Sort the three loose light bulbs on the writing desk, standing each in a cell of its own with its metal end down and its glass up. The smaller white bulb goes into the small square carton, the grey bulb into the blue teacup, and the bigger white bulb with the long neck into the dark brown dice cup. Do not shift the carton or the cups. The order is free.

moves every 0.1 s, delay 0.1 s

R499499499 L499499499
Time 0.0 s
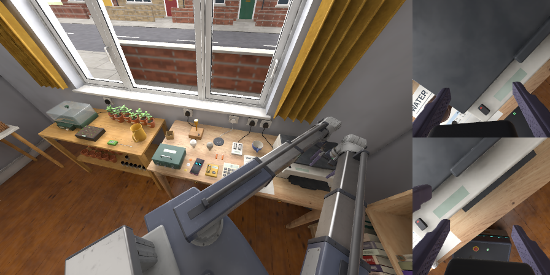C548 R661676351500600500554500416080e645613331 L654676381500600500555500416080e633613367

R496499495501499499500 L495499498499499500500
R492499489502498498500 L487499497499498501500
R484498477504496497500 L474498494497495502500
R475498465505495495500 L460498490495492503500
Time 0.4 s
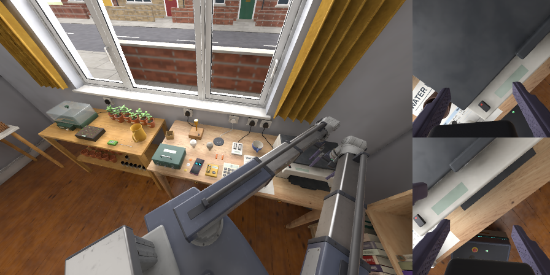C548 R659676348501600502556500417080e643613329 L651676380499600499556500417080e632613367

R469497456506493494500 L450497487494490504500
R468496454507493493500 L447497487493489505500
R469496454507493493500 L447497487493489505500
R469496454506493493500 L448496487493488505500
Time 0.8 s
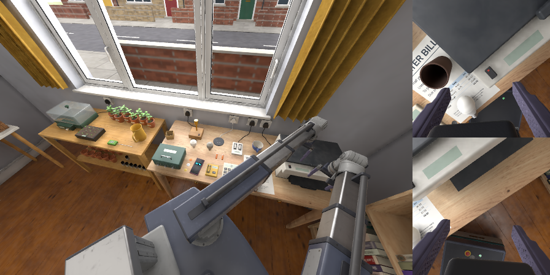C548 R649675332509599511563503423080e629613309 L633675375495599490567496426080e618613367

R469495454506493493500 L448496486493488505500
R469494454506493492500 L448495486493488505500
R471494456505494492500 L451495487493489505500
R473494460504495493500 L455495488494490505500
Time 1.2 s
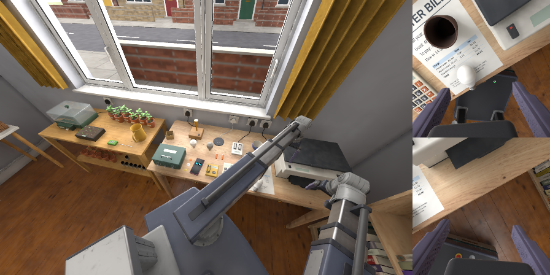C548 R637673314517596520571502429080e612613285 L613674370491598480578494438080e601613366

R479495468503496495500 L465496490495492504500
R486496478502497496500 L476497493497494503500
R493498488 L488498496498497502500
L495498499
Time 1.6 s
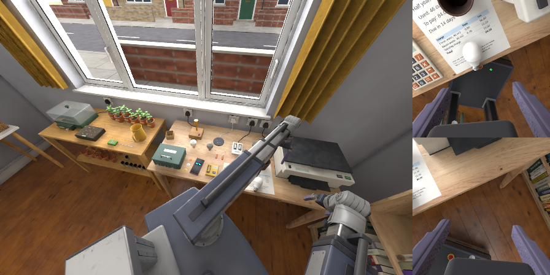C548 R630672303523594525574500433080e600613269 L601673367490596473584494447080e590613366

R500499499500500500500
L500499500
hold
hold
hold
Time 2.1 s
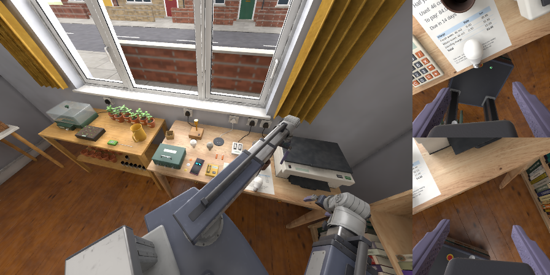C548 R629672302523594525574500433080e598613268 L600673366489595472585494447080e589613366

hold
R500499499 L500499499
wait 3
R500501500 L500500500
R500504500e500505500 L500504500e500505500
R500510500e500510499 L500510500e500510500
R500515499e500516499 L500515499e500516500
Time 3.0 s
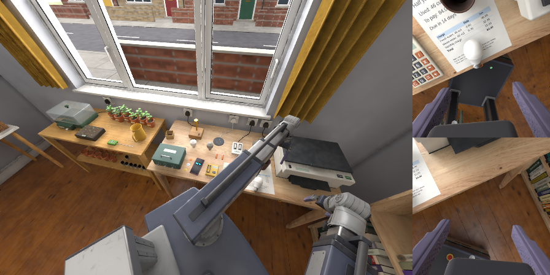C548 R630672302523594525574500433080e598612268 L600673366489595472585494447080e589612366

R500521499e500520500 L500521499e499520499
R500525499e501523501 L500525499e499523499
R500530500e502525502 L500530500e498525498
R500531500e503525503 L500531500e498525497
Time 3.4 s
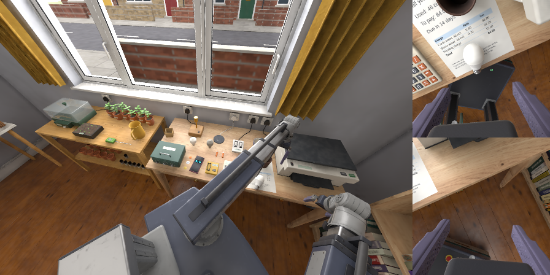C548 R630672302523594525574500433080e599612268 L600673366489596473585494447080e589612366

R500529500e501525501 L500530500e499525499
R499530500e500525500 L500530500e499525499
R499529500e500524500 L500529500e499524500
R500528500e500524500 L500529499e499524500
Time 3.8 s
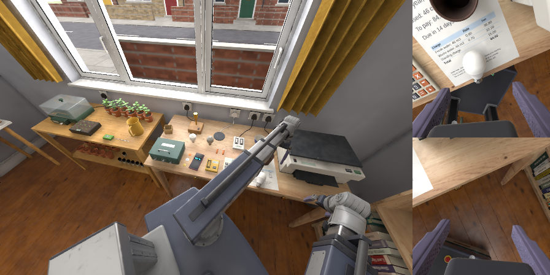C548 R629672302522595524574500433080e599612268 L600673366489596474584495447080e588612365

R500528499e500525499 L500529499e499525500
R500530499e501525500 L500530499e499525499
R500530499e501525500 L500530500e499525500
R500529500e501525500 L500529500e499525500
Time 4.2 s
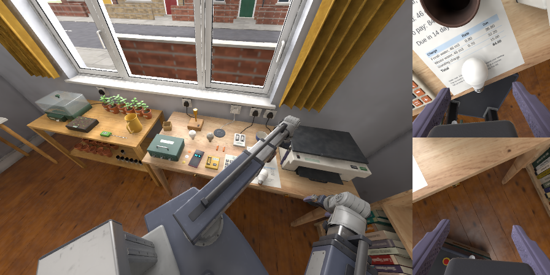C548 R629672302522595524574500433080e599612268 L600673366490596474584495447080e588612365

R500528500e500525500 L500529500e500525501
R500529500e500524500 L500529500e499524500
R500529500e501524500 L500529500e499524500
R500529500e501525500 L500529500e499525500
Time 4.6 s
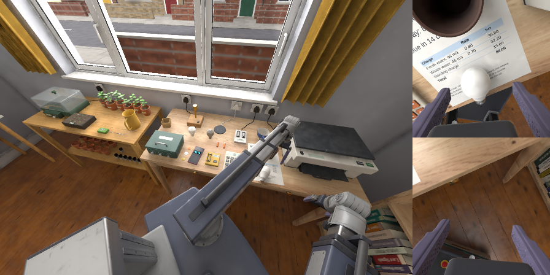C548 R629672302522595524574500433080e599612268 L600673366489596474584495447080e588612365

R500529499e500525500 L500529499e499525499
R500529499e500525500 L500529499e499525499
R500529499e500525500 L500529499e499525499
R500526500e499524499 L500527500e500524501
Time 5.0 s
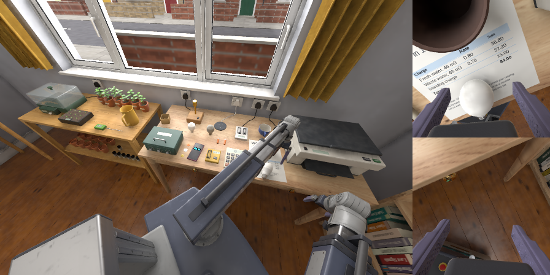C548 R629672302522595524574500433080e599612268 L600673366489596474585495447080e588612365

R500522500e498524497 L500522500e501524503
R500516500e498518498 L500516500e501518503
R500508500e499509499 L500508500e500509501
hold
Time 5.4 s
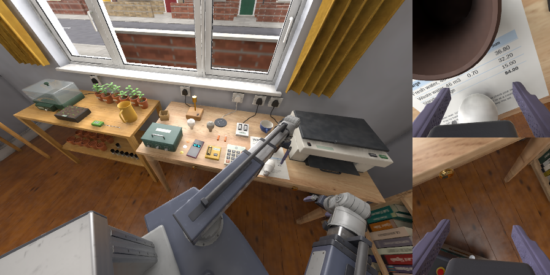C548 R629672302523594525574500433080e598612268 L600673366489595472585494447080e589612366

hold
hold
L496499497500499500500
L492499494499498500500
L488498490499497499500
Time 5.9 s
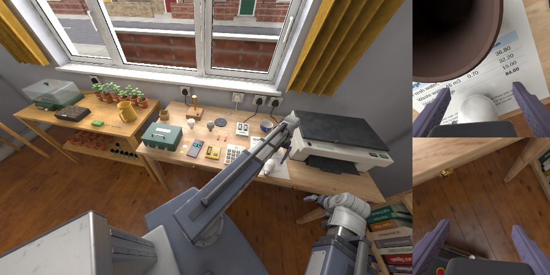C548 R629672302523594525574500433080e598613268 L600673366489595472585494447080e588613366

L486498488498496499468
L487498489
L491499492499498500500
L496499496
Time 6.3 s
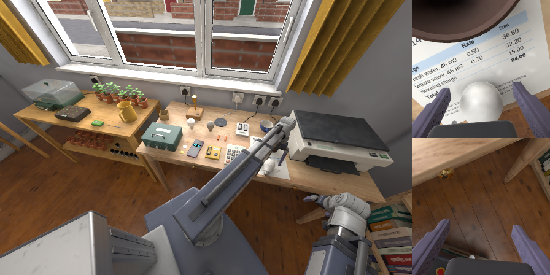C548 R630672302523594525574500433080e598613268 L595672362491595470587493451080e583613363

L499499499500499500500
hold
hold
hold
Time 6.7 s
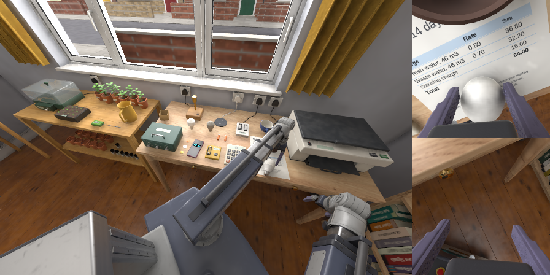C548 R630672302523594525574500433080e598613268 L594672361492595470587492452054e581613362

hold
R500497499 L500497499
R500492499e500493499 L500492499500500500490e500493500
R500485500e500486499 L500485500e500486500
R500477500e499480499 L500477500e501480501
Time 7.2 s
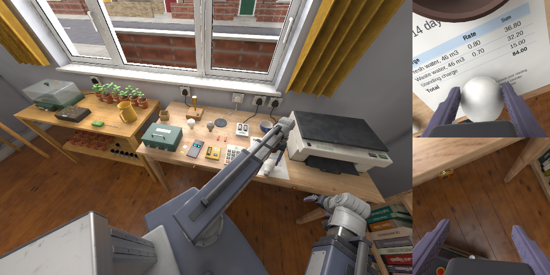C548 R630672302523594525574500433080e598614267 L594672361492595470587492452053e581614362

R500471500e498476498 L500471500e501476503
R500467499e497475496 L500467500e502475504
R500468499e497475497 L500467500e501475503
R500469500e499475499 L499469500e501475501
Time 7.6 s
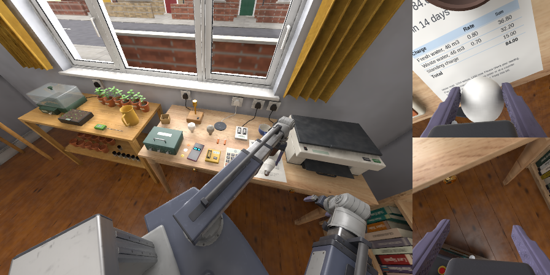C548 R630672302524593526574500433080e598614267 L594672361491594468588492452053e582614363

R500470500e500475500 L499470499e500475500
R500469500e499475499 L500469499e500475500
R500469500e499475499 L500469500e501475501
R500469500e499475499 L500469500e501475501
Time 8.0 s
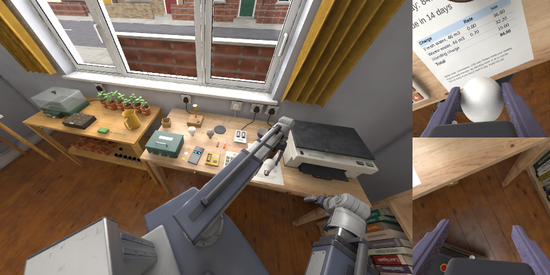C548 R630671302524593526574500433080e598614267 L594672361491594468588492452053e582614363

R500472500e500475500 L500471500e500475499
R500476499e502476502 L500476499e499476496
R500484499e502484502 L500484499e499484497
hold
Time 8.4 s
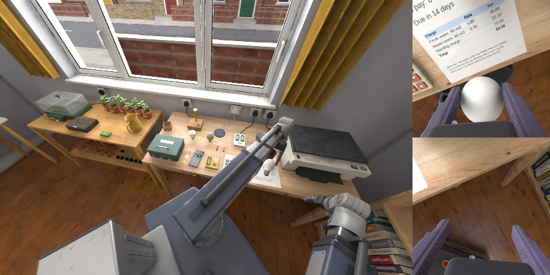C548 R630672302523594525574500433080e598614267 L594672361491595469587492452053e581614363

hold
hold
L502501503502500498500
L505503506505500496500
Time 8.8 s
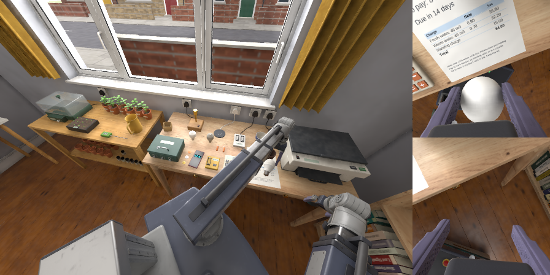C548 R630672302523594525574500433080e598613267 L594673361492595470587492452053e581613362

L508505512510501492500
L512506516513501488500
L513505520515502487500
L513502521517502486500
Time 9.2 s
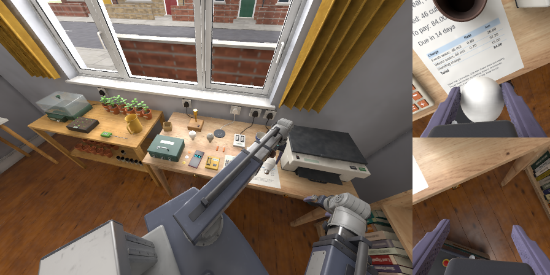C548 R630672302523594525574500433080e598613267 L597675366503598483586489450053e579613360

L513499521517502487500
L513496521517502487500
L512493521517502487500
L511490521517502487500
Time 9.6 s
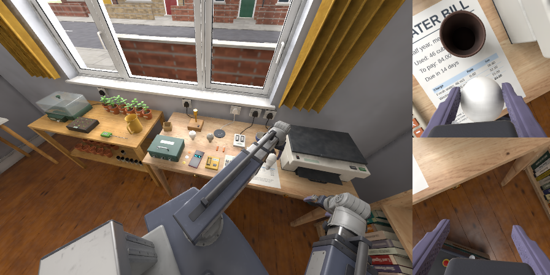C548 R630672302523594525574500433080e598613268 L602674375519598505582487445053e573613354

L511487520517502487500
L510484520518502488500
L509481519518502488500
L508478517518502489500
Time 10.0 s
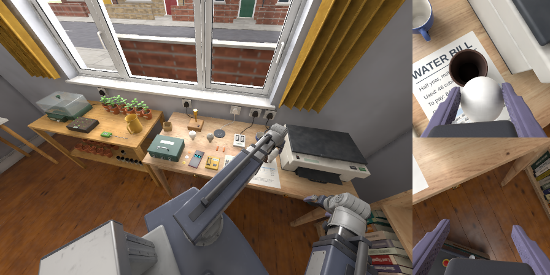C548 R630672302523594525574500433080e598613267 L606669383535590527578488439053e567613349

L508476516518503489500
L507473515518503489500
L505470514518502489500
L504468512518502489500
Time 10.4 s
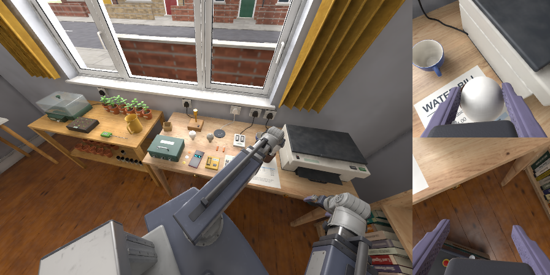C548 R630672302523594525574500433080e598613268 L609660389548575545574492434053e562613344

L503469509517502490500
L502471507515502492500
L501478504512501494500
L500484502508501496500
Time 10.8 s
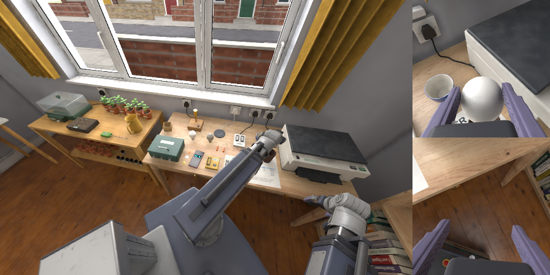C548 R630672302523594525574500433080e598613268 L610649393557558558572498431053e557613339

hold
hold
hold
R500500500
R500503500e500504500 L500502500e500504500
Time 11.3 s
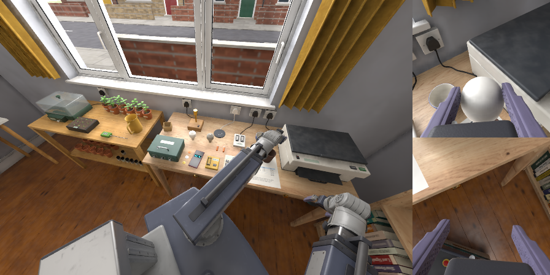C548 R630672302523594525574500433080e598613268 L610646393559553561572500430053e555613337

R500509500e500510500 L500508500e500510500
R500516500e500517500 L500516500e500517500
R500523500e501521500 L500522500e501521500
R500528500e502524502 L500528500e501524501
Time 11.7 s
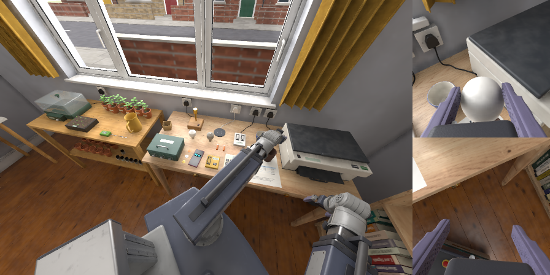C548 R630672302523594525574500433080e599612268 L610646393559553561572500430053e555612337

R500530500e502525502 L500530500e502525501
R500530500e502525501 L500529499e501525501
R500530500e501525501 L500528499e501525500
R500529499e500525500 L500526499e500525500
